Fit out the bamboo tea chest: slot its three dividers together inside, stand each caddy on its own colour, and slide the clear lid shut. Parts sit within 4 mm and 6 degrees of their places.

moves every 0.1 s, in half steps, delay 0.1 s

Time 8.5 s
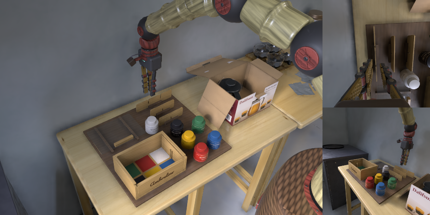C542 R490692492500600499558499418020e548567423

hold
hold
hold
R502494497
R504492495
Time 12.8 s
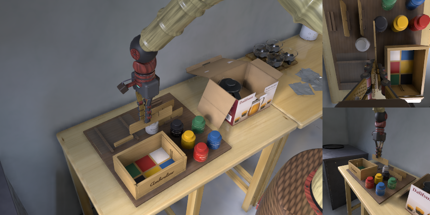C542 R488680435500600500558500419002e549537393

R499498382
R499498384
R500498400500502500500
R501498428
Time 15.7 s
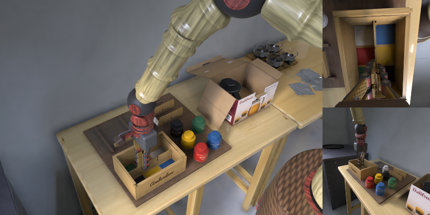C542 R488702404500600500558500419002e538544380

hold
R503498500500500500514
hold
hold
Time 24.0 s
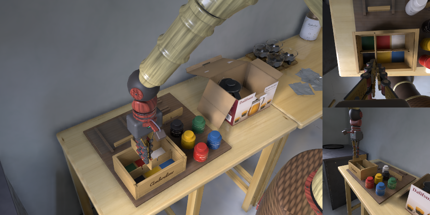C542 R490681397499600501581500558002e549529371

R503542500
R503542500
R503538500
R503532500
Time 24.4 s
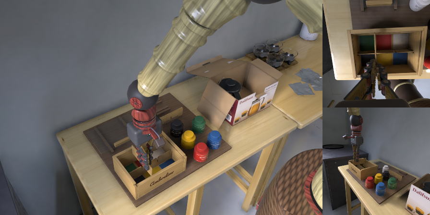C542 R490690397501600500581500558002e545534373

R503532500
R503532500
R503532500
R504530501
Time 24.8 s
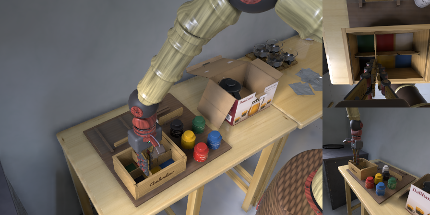C542 R490697397500600500581500558002e542539375

R504528501
R503518500
R503508500
hold
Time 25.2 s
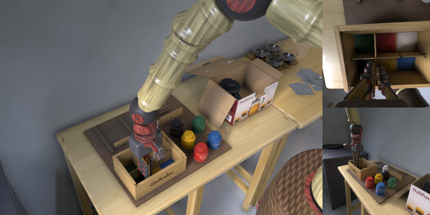C542 R490703397500600500581500558002e539543376

hold
R503496500
hold
hold
hold
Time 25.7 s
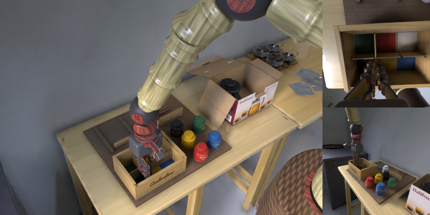C542 R490703397500600500581500558002e539543376

R502496501500500500514
hold
hold
hold
hold
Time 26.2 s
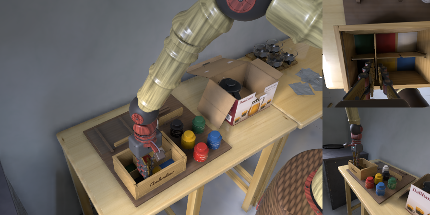C542 R490702397500600500581500558012e539543376

hold
R503490500
R503476500
R502452504502502501500
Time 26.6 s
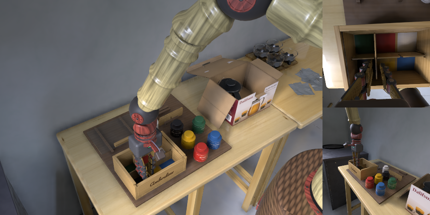C542 R490702397500600500581500558020e539543376

R505422516500510500500
R512408537500524500500
R519424567499544502500
R526454592498560499500
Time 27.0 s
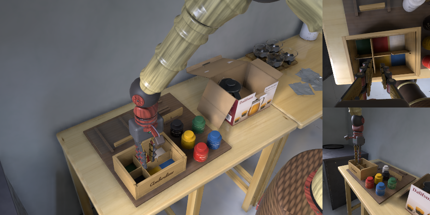C542 R491687402499600500587500549020e546534375

R528482606498568499500
R527496608500570497500
R528502606501570498500
R528500606503570500500
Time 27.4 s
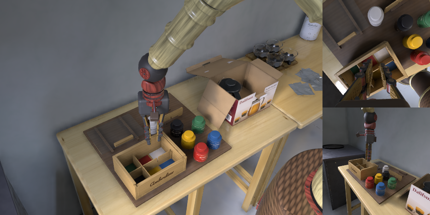C542 R496684423500600499600500504020e551533384

R531500606501570498500
R531502606500570500500
R529506607502570501500
R529514604503570500500
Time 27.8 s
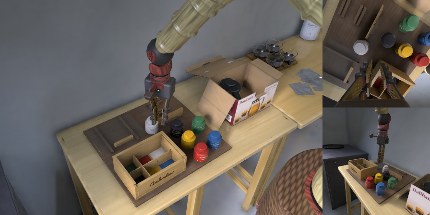C542 R501685444500600499590500457020e554537396

R527524600501566498500
R522530587501558498500
R516528562503542500500
R511518536503526500500
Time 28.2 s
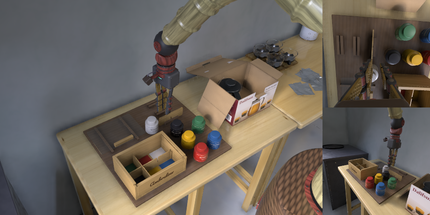C542 R506690463500600499563499423020e555545408

R506506512
R502498501
hold
hold
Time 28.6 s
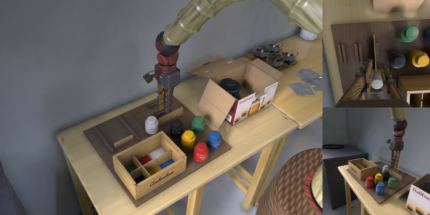C542 R507692466500600499557499418020e555548411

R500512500
R499528502
R499542502
R498544499
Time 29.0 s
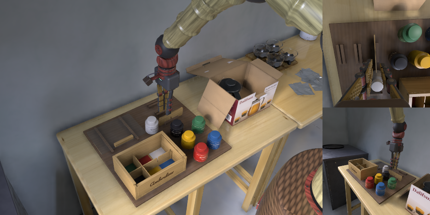C542 R506696467500600499558499418020e554550412

R501538498
R502528497
R501514498
hold
